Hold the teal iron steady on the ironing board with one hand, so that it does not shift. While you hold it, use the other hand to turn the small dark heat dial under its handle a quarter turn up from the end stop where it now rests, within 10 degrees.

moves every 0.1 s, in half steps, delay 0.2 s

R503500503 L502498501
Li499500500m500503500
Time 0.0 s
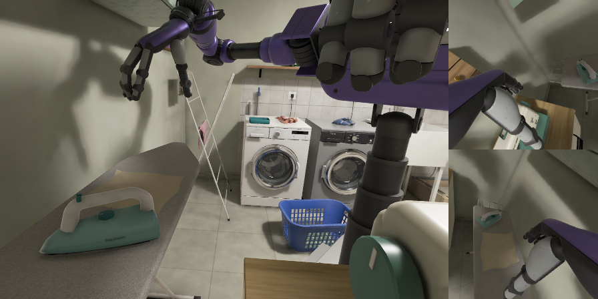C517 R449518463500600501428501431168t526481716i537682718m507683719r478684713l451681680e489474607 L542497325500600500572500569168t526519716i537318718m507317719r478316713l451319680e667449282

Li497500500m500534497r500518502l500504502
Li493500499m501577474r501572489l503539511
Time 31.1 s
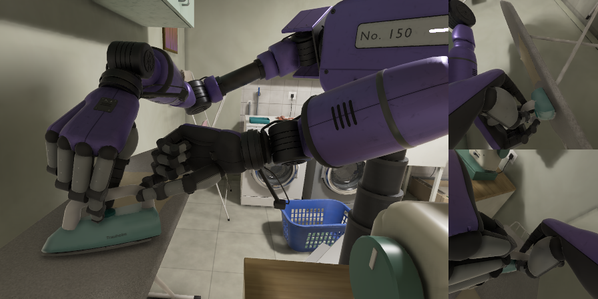C517 R439569367482598496499496400008t524558717i527608720m511576630r483570616l463568604e472525519 L457566379418533453550501413005t519441717i528398718m512421609r482425598l461427589e614478315

Rt506491502
hold
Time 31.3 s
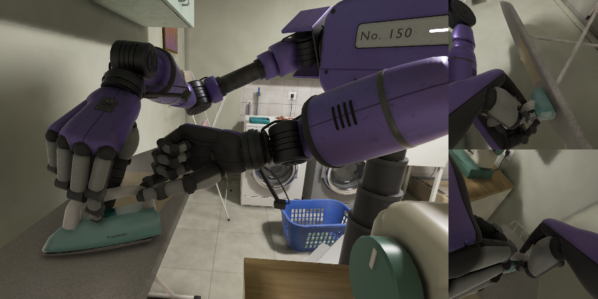C517 R439569367482598497497497400009t525557717i527608720m511576630r483570616l463568604e472525519 L457566379418533453550501413005t519441717i528398718m512421609r482425598l461427589e614478315

Rt506492502
hold
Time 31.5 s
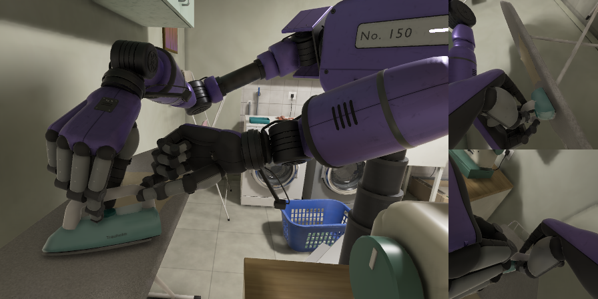C517 R439569367482598497497497400009t526556717i527608720m511576630r483570616l463568604e472525519 L457566379418533453550501413005t519441717i528398718m511421609r482425598l461427589e614478315

Rm499500500
Rt505489502i499503500
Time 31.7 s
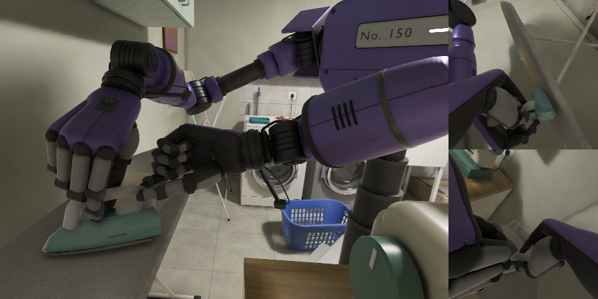C517 R439569367482598497497497400010t526556717i527608720m511576630r483570616l463568604e472525519 L458566379418533453550501413005t519441717i528398718m511421609r482425598l461427589e614478315

Rt505483502i499508500
Rt505482502i500508500
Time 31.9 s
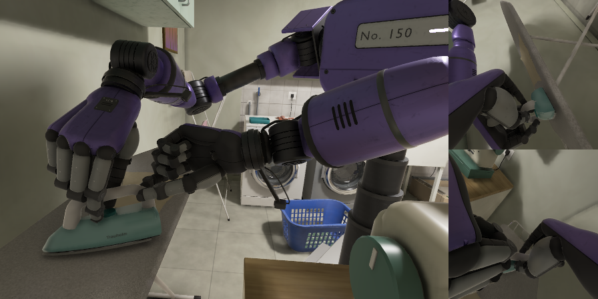C517 R439568367482598497497497400010t526556717i528608720m511576630r483570616l463568604e472525519 L458566379418533453550501413005t519441717i528398718m511421609r482425598l461427589e614478315

Rt500492500m499500500
Rt499499499
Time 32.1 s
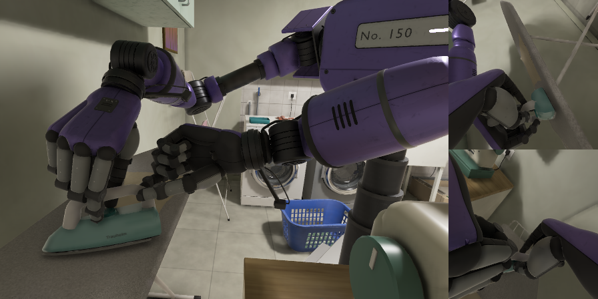C517 R439570368483598498497497400024t530543719i527611719m510576630r483570616l463568604e472526519 L457566379418533453550501413005t518441716i528398718m512421609r482425598l461427589e614478315

R502496501498496500500t498504499i500501500
R500498502500488500500t497507499i500501500m499500500
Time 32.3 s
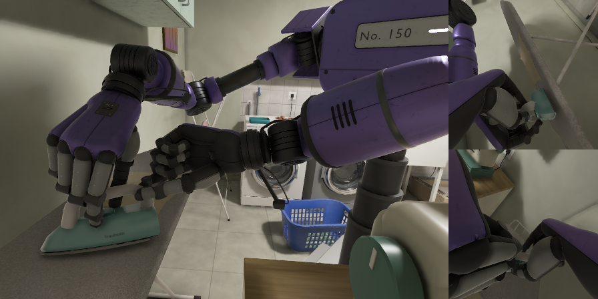C517 R439570368483598497497497400030t530539719i528615719m510576630r483570616l463568604e472526519 L457566379418533453550501413005t517441716i528398718m512421609r482425598l461427589e614478315

R500498502500478500500t497507499
R500496502500468500500t498506499i500501500m499500500
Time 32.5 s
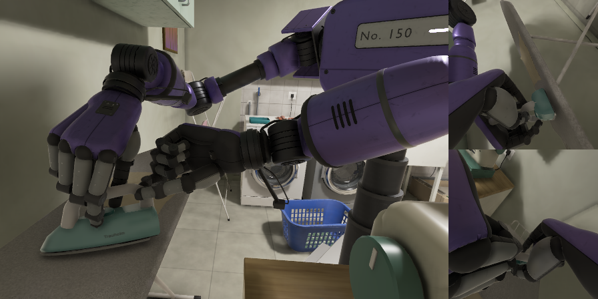C517 R439570368482598497500496400028t529541718i528615719m510577630r483570616l463568604e472526519 L457566379418533453549501413005t516441716i528398718m512421609r482425598l461427589e614478315

R501496504500464500500t499503500i500501500m498500500
R500494502500462498500
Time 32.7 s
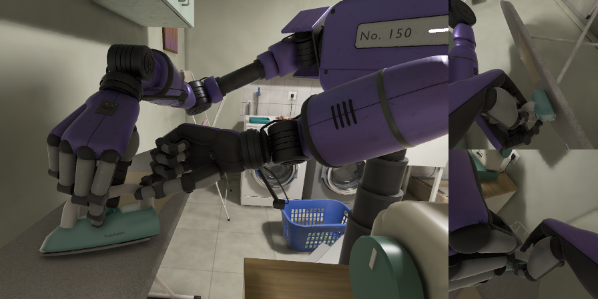C517 R439570368482598495513497401023t527547718i529615720m509577631r483570616l463568604e472525519 L457565379418533453550501413005t516441716i528398718m512421609r482425598l461427589e614478315

R500496502500462498500i501500500 Lt503474492i505526490
R499498502500464498500m498499499
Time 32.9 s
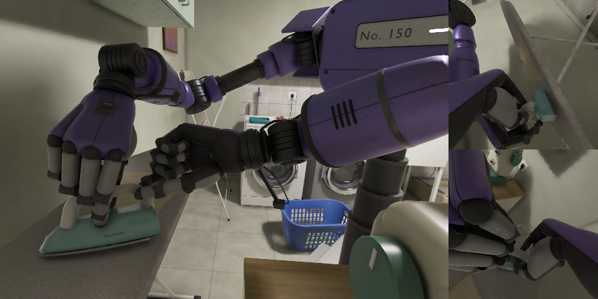C517 R439570368483598493524497403022t526548718i529616720m508577631r483570616l463568604e471524517 L457565379418533453550501413005t515441716i528398718m512421609r482425598l461427589e614478315

R501498504500464500500
R501500504502464500500i499500500
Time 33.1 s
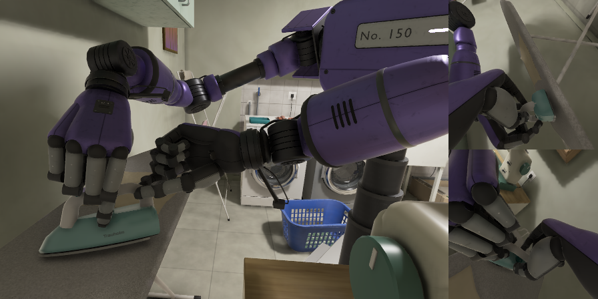C517 R439570367485598490538496408022t526548718i530616720m508577631r483570616l463568604e471523515 L457565378418533453550501413004t515441716i528398718m511421609r482425598l461427589e614478315

R501502504504464499500m498500500
R501502504504464499500 Lt505475492i504525490
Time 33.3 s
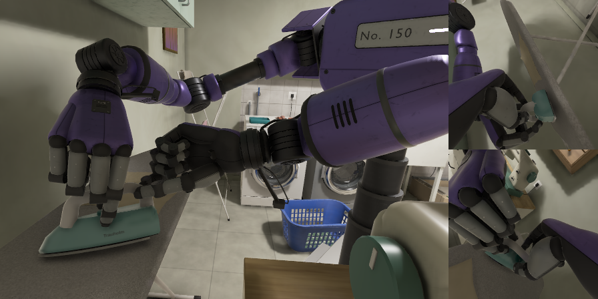C517 R439569367486598487551496414022t526548718i530617720m507576630r483570616l463568604e471522511 L457565379418533453550501413004t515441716i529398718m511421609r482425598l461427589e614478315

R499502504502464500500i499498499m497500500
R499504504502464501500
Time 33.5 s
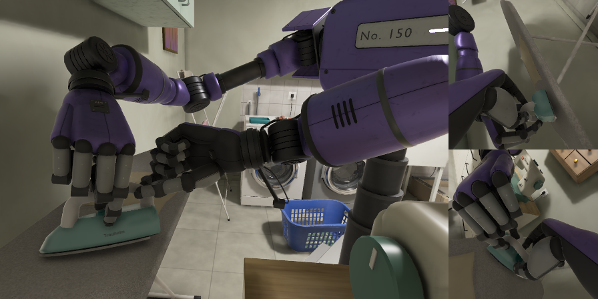C517 R439570367488598485563496422023t526548718i530617720m507577630r483570616l463568604e471520506 L457565379418533453550501413004t515441716i529398718m511421609r482425598l461427589e614478315

R499502502504470501500i499497499m496500500 Lt504473491i503526490
R502498501504482501500t500501500i496500499m499500500
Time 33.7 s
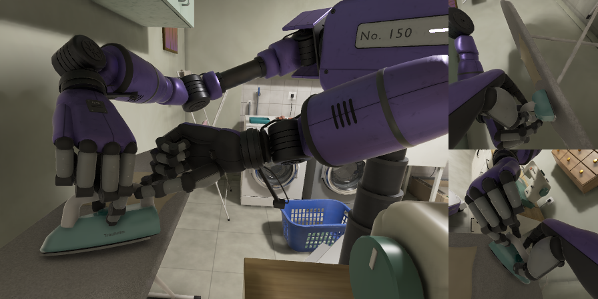C517 R439570367491598483573495432023t526548718i531617720m506577630r483570616l463568604e471518501 L457565379418533454549501413005t517441716i530398718m511421610r482425598l461427589e614478315

R503498503504492501500t500505499i499497499m500500498r500500499 Lt504472491i504527490
Rt500507498i499496498m502500495r500501496l500501497
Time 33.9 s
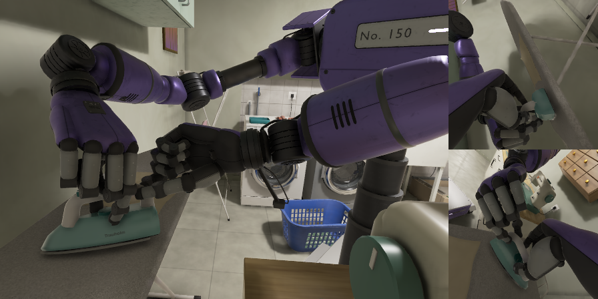C517 R439570367493598483581496441022t526548718i532616720m505577630r483570616l463568604e472516497 L457566379418533453550501413005t518441716i528398718m511421610r482425598l461427589e614478315

Rm502499494r500500495l501501495
Rt500504499i498497499m502499494r500500495
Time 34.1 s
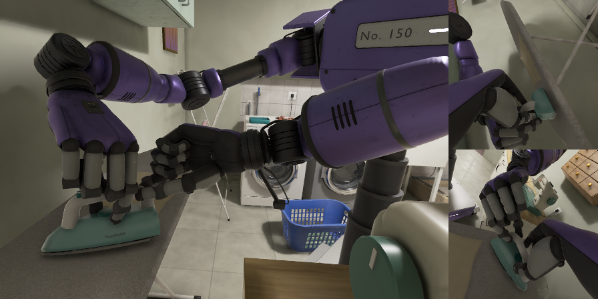C517 R439570368493598483581496442020t526550718i531616719m506577629r483570615l463568604e472516497 L457565379418533454549501413005t518441716i529398718m511421610r482425598l461427589e614478315

Rm502500495r500501495l501501496 Lt502472491i503525490
Rt501504500i498496500m501501497r500501497l500501498
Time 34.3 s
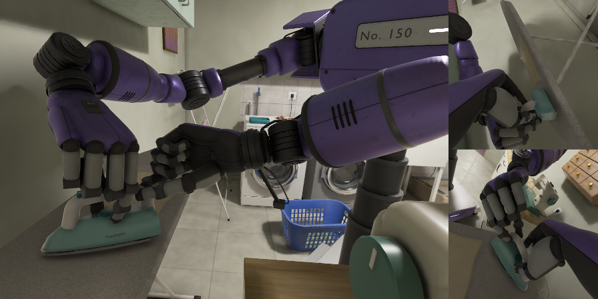C517 R439570368493598484581496442018t526551717i531615719m508576625r483570611l463569600e472516496 L457565379418533453550501413005t519441717i530398718m511421610r482425598l461427589e614478315

Rt501505499i499496499m501500499
Rt501506499i499495499
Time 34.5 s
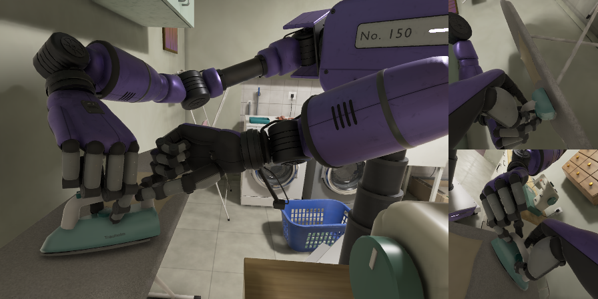C517 R439570368493598484581496442018t526552717i529615719m509576622r483571609l463570598e472516496 L457565379418533453550501413005t519441717i530398718m511421610r482425598l461427589e614478315

Rt502507499i500493499
R500500502500504502500m501500500
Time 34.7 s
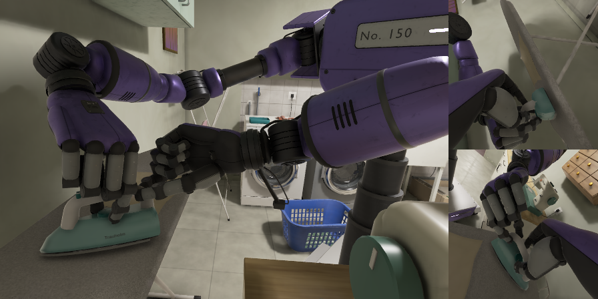C517 R439570368493598484581496442016t526553717i529614719m510576621r483571608l463570598e472516496 L457565378418533453550501413005t519441717i530398718m511421610r482425598l461427589e614478315

R500500502500508502500t501506499e502494483
R502502501500516500500t501506498i499493498e503500495
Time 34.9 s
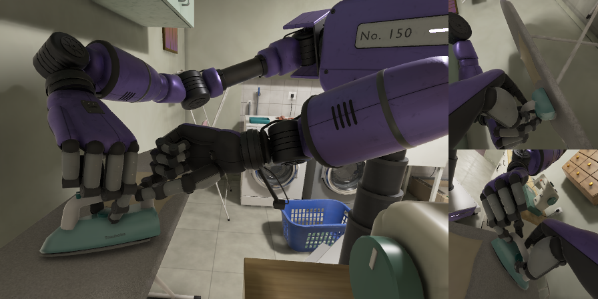C517 R439570368493598484581497441015t526554717i528614719m510576621r483571608l463570598e472516497 L457565378418533453550501413005t519441717i530398718m511421610r482425598l461427589e614478315

R504500501498524500500t501507498
R504498501498528500500i500494499
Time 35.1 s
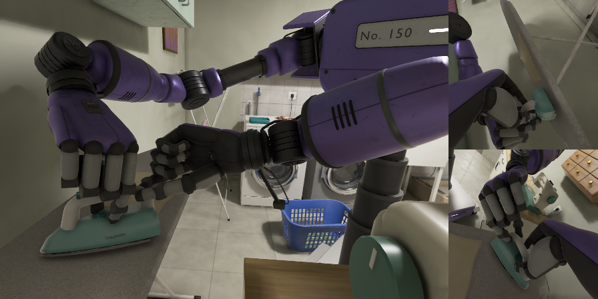C517 R439570368491598485579497438013t526554717i528612719m511576621r483571608l463570598e471516499 L457566379418533453550501413005t520441717i530398718m511421610r482425598l461427589e614478315

R504498501498528500500t502508498
R502498500498522499500t503509498i501494499m500501500
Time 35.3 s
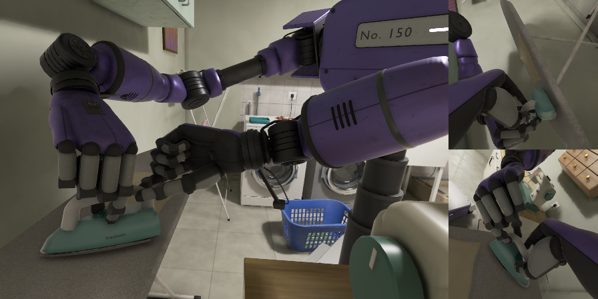C517 R439571368490598486572498431012t525555716i527610718m511576621r483571608l463570598e471518503 L457566379418533453550501413005t520441717i530398718m511421610r482425598l461427589e614478315

R502498500498514499500t502510498r500501499
R502498500498506500500t502507499i500497499
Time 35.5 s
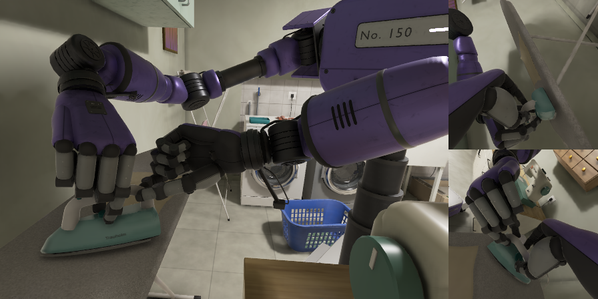C517 R439571368488599487565498424011t525555716i528609718m511576621r483571608l463570598e471519506 L457566379418533453550501413005t520442717i530398718m511421610r482425598l461427589e614478315

Rt501506499
R504498499498500500500
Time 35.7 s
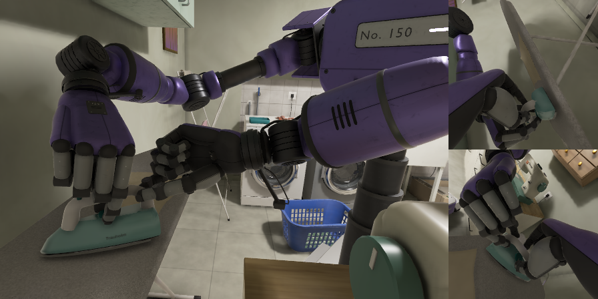C517 R439570368488598487561497421010t526556717i528609718m511576621r483572608l463570598e471519508 L457566379418533453550501413005t520442717i530398718m511421610r482425598l461427589e614478315

Ri500496499
Lt501475492i502523491
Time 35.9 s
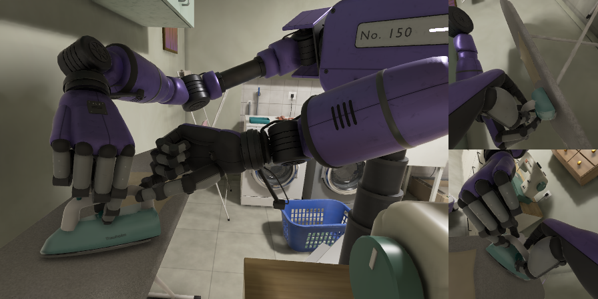C517 R439570368488598487561497421010t526556717i528609718m511576621r483572607l463570598e471520508 L457566378418533453550501413005t520441717i530398718m511421610r482425598l461427589e614478315

Rt500503500i500498500 Lt501489497i501510497
Rt500499500i500501500 Lt500501500i501500500l500500501
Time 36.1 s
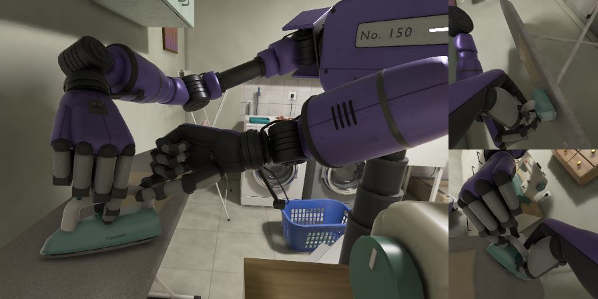C517 R439570368488598487561497421010t526556717i528609718m511576621r483572607l463570598e471520508 L457566378418533453550501413005t520441717i530398718m511421610r482425598l461427589e614478315

Rt500498500i500502500 Lt500502500i501499500l500500501
R502498501t500497500i500503500 Lt499503500i500498500l501500500
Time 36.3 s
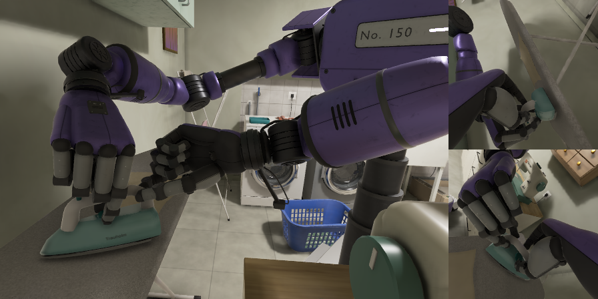C517 R439570368488598487561497421011t525556717i528610718m511576621r483572607l463570598e471520508 L457566379418533453550501413006t520442717i529397719m511421610r482425598l461427589e614478315

Rt500495500i500504500 Lt499503500i499497500l501500500
Rt500491500i499507500m500500503r500499503l500499503 Lt502509500i499489500m500501503r500501503l501501503
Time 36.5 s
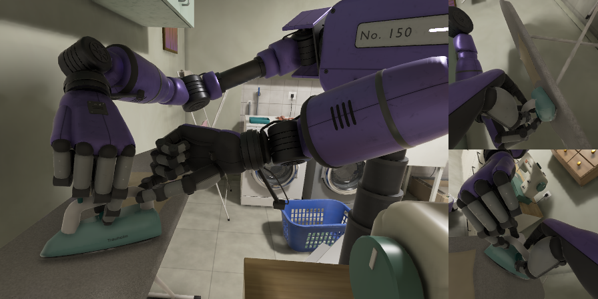C517 R439571367488598487561497421013t525554717i528611718m511577621r483572607l463570598e471520508 L457566379418533453550500413010t520445717i530396719m511421610r482425598l461427589e614478315

Rt501492501i499506501m500499505 Lt504510500i498489500m500502512r500501507l502505506
Rt501494501i499505501m500499506r500500504l500500503 Lt505507500i498491500m500502509r501506509l501502506
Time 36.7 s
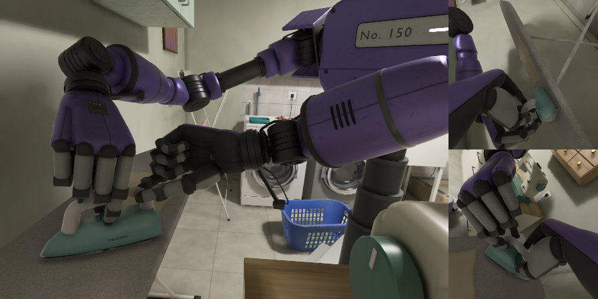C517 R439571368488598487561497421017t525552717i528613718m511577621r483572608l463570598e471520508 L457566379418533453549500413012t520446717i529394719m511421610r482425598l461427589e614478315

Rm500500504r500500504l501500503 Li498496501m500501507r501503510l501503510
Ri499501500m500501504l501500503 Lt502500501m500500504r500500507
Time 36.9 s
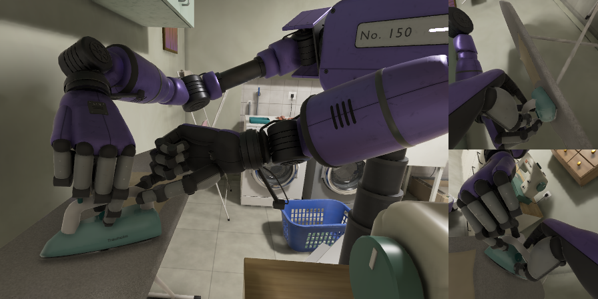C517 R439571368488598487561497421025t526546717i527618719m511576625r483571610l462569600e471520508 L457566379418533453549500413023t523454717i528385719m512423617r482426603l462430594e614478315

R502492501t500499500r500499503 L505494503r500499506l501501507
R502482501500502500500l500499502 L512490505m499500504l501500503
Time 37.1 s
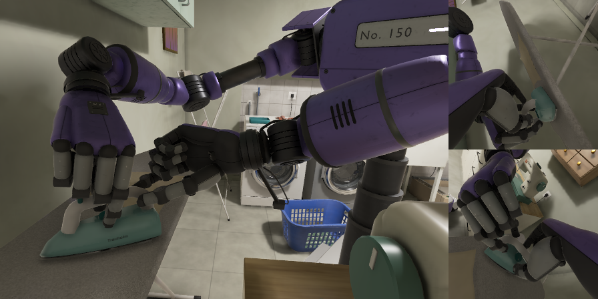C517 R439571368488598487561497421027t526544718i527620719m511576627r483571613l463569602e471520508 L457566379418533453549500413025t525455717i527382719m512424620r483430609l462431599e614478315

R500464502 L521482511t501499500m499500504r500501503l501500502
R502446501500504500500r500500501 L533476519m499500504r500501502
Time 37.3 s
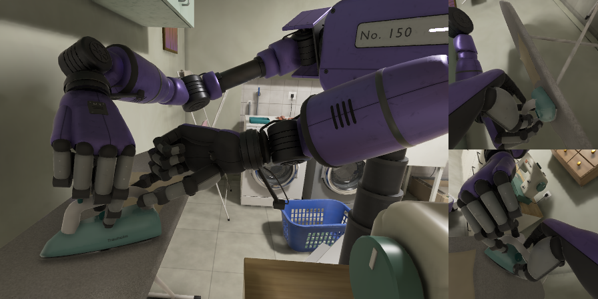C517 R439570368488598487561497421028t526544718i527620719m511576629r483571614l463569603e471519508 L457566379418533454549500413026t525455718i527382720m512424623r483429613l462432603e614477315

R502432501500504500500 L543472525m500500504
R501422504500504500500 L548468528i499500500m500500504e506478492
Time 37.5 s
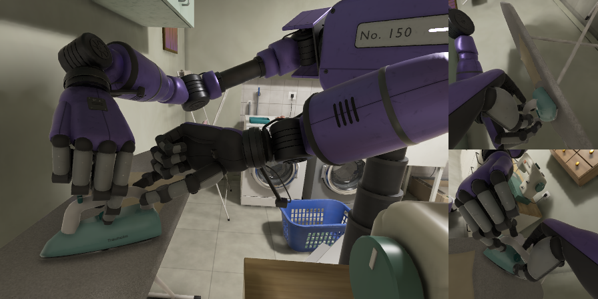C517 R439566368488598487560497420028t526544718i526620719m511576629r483570615l462568604e470518508 L460564380418533454549500413025t526455718i527382720m511424625r483429614l462432604e615475314

R496420509500504500500 L550468527e511490487
R492420516500504500500e489460480 L550466527500498498500m500499502e518508481
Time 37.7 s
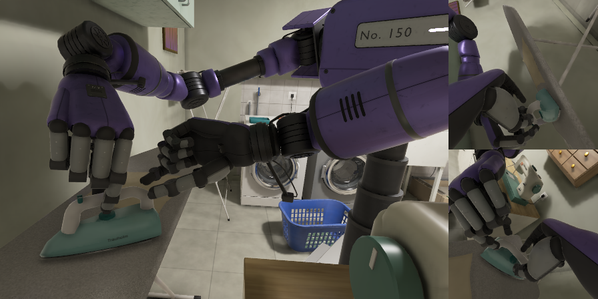C517 R439559368488598487559497419028t526544718i526620719m511576629r483570615l462568604e469515508 L465561383417533454549501413025t526454718i527382720m511424627r483430615l463432604e616472312

R492436518 L542474523
R495454512500502500500 L528480516
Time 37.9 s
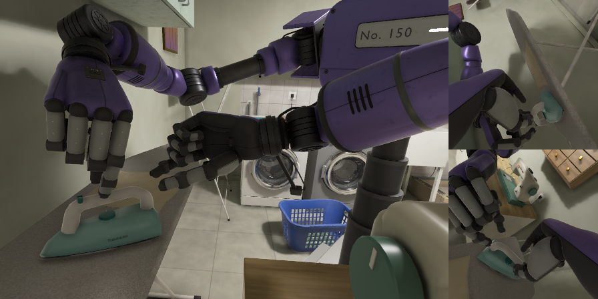C517 R438550369487598487558497418028t526544718i526620719m511576629r483570615l462568604e467511509 L470557385418533454549501413025t526454718i526381720m511425629r483430615l463432604e618472310

R500482508 L512492509i500501500m499500501
hold
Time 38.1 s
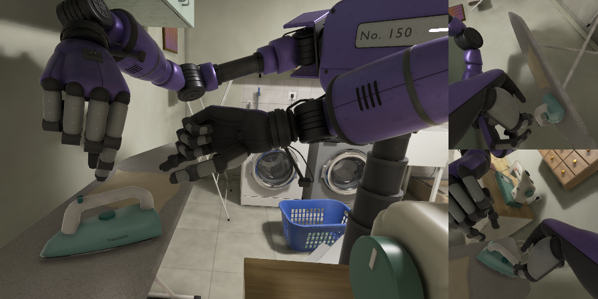C517 R437543370487598487557497418028t526544718i526620719m511576629r483570615l462568604e466508509 L474554387418533454549500413025t526454718i526381720m511424629r483430615l463432604e619471309

L500498500500500500500i501501500
hold
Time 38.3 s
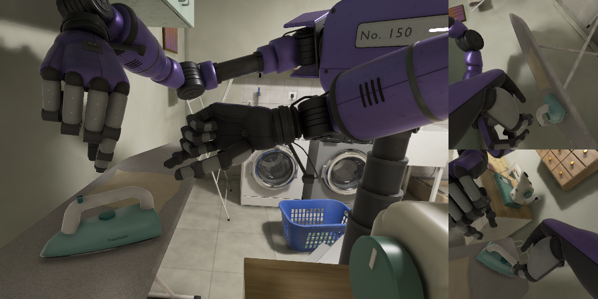C517 R437542371487598487557497418028t526544718i526620719m511576629r483570615l462568604e466508510 L475554388418533454549500413025t526454718i527381720m511424630r483430615l463432604e619471309

hold
Lm499500500
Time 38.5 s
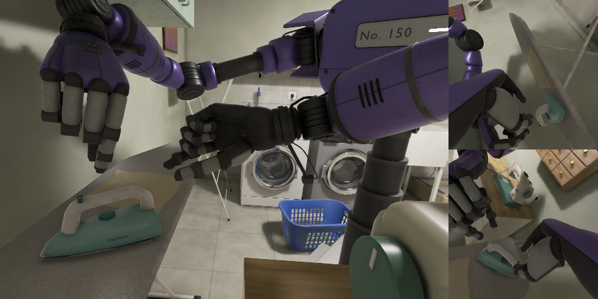C517 R437543371487598488557497418028t526544718i526620719m511576629r483570615l462568604e466508509 L475554388418534454549500413025t526454718i527381720m510424630r483430615l463432604e619471309

R500498502
hold
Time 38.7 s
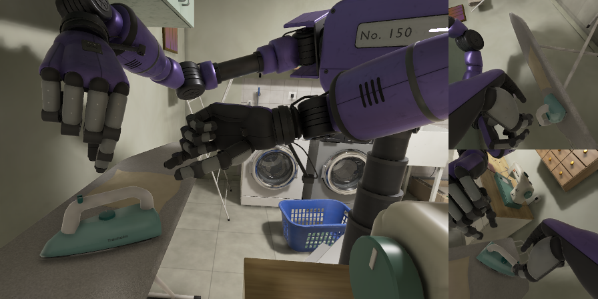C517 R437542371487598488557497418028t526544718i526620719m511576629r483570615l462568604e466508509 L475554388418534454549500413025t526454718i528382720m510424630r483430615l463432604e619471309

L503498503
Li500500499m499500500
Li501500500
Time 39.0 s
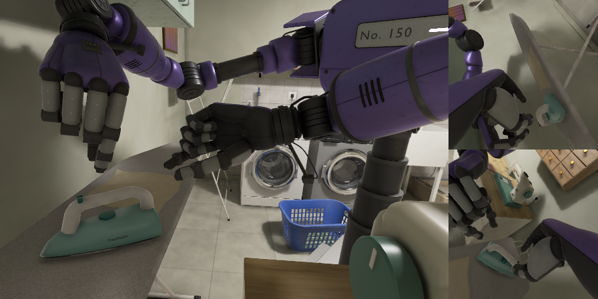C517 R437542371487598488557497418028t526544718i526620719m511576629r483570615l462568604e466508509 L475554388418534454549500413025t526454718i528382720m510424630r483430615l463432604e619471309

Li501500500m498500500
hold
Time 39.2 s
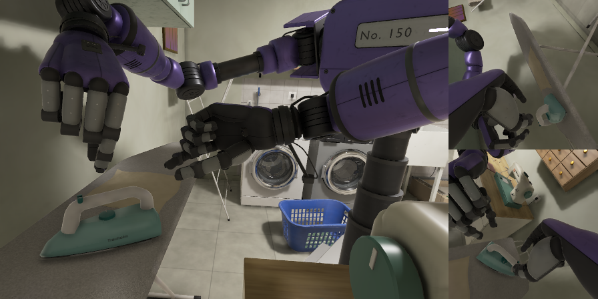C517 R437542371487598488557497418028t526544718i526620719m511576629r483570615l462568604e466508509 L475554388418534454549500413024t526454718i529383719m509424630r483430615l463432604e619471309

Li501500500
Li501500500
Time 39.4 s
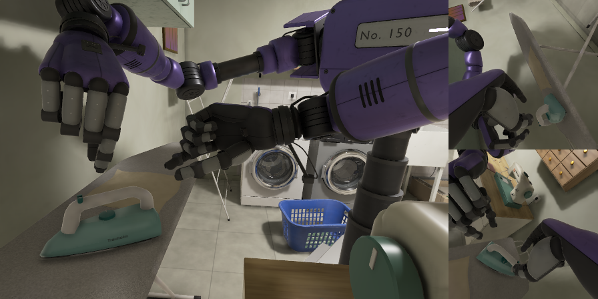C517 R437542371487598488557497418028t526544718i526620719m511576629r483570615l462568604e466508509 L475554388418534454549500413024t526454718i530382720m508424630r483430615l463432604e619471309

Li501500500m499500500
Li501500500
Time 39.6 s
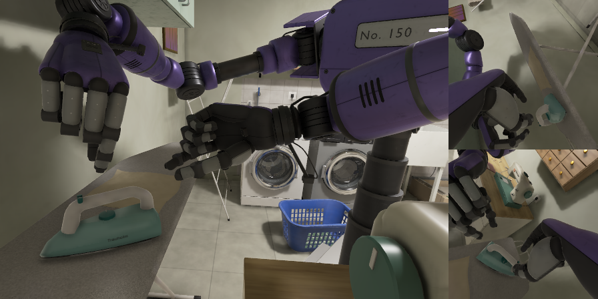C517 R437542371487598488557497418028t526544718i526620719m511576629r483570615l462568604e466508509 L475554388418534454549500413024t526454718i531382720m508424630r483430615l463432604e619471309

hold
